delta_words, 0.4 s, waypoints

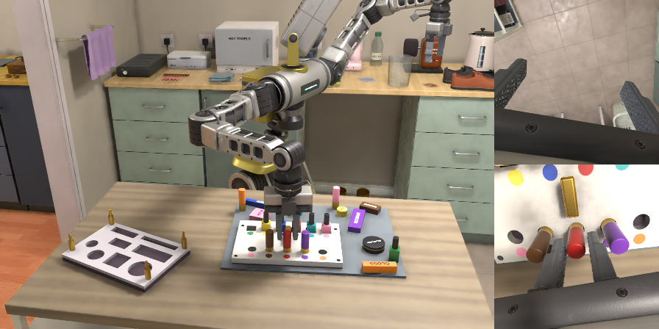R 83 665 1043, 0 100 0, 100 0 -1, 26. L 658 412 1799, 0 100 0, 61 0 79, 110. Base. Camera 738, -1 42 91, 100 2 0

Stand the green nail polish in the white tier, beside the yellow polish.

R right 15 up 30 tipaway 0 open 3 L right 0 B500500500
